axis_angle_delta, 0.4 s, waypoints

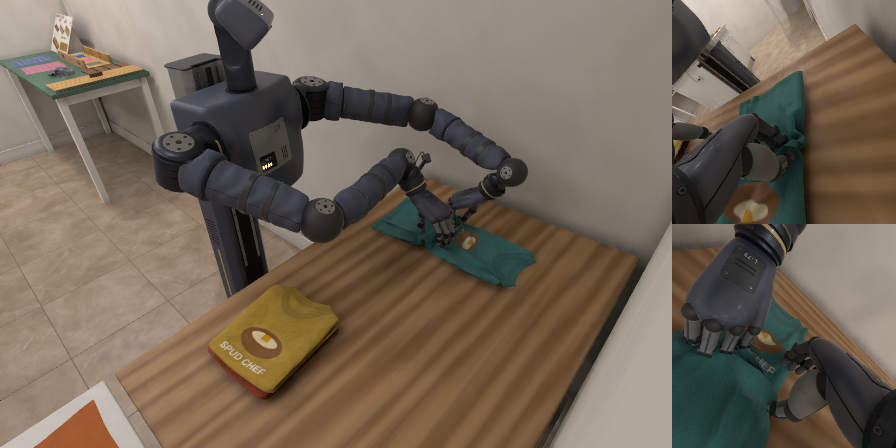R 497 190 830, 1 0 -100, 100 -7 1, 55, tips 15 12 125, 21 82 126, 4 81 125, -12 81 122, -28 82 109. L 522 320 800, -2 0 -100, 98 19 -2, 0, tips 19 -46 122, 22 -63 127, 4 -57 125, -12 -51 122, -27 -53 109. Base. Camera 810 -652 1509, -49 64 -59, 81 58 -5

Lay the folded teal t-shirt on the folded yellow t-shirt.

right position: -0.2 0.6 -1.2; rotation: -0.30 -0.64 -0.70 0.5; gripper: 5.0; thumb: 0.0 0.2 0.0; index: 0.0 -0.3 0.0; middle: 0.0 -0.2 0.0; ring: 0.0 -0.2 0.0; little: 0.0 0.0 0.0
left position: 0.0 0.0 -0.1; rotation: -0.39 -0.25 0.89 0.1; thumb: 0.1 -3.2 -1.9; index: -0.3 2.9 -1.3; middle: 0.1 1.2 -0.6; ring: 0.0 0.1 0.0; little: 0.0 0.0 0.0
base: 0.0 0.0 0.0
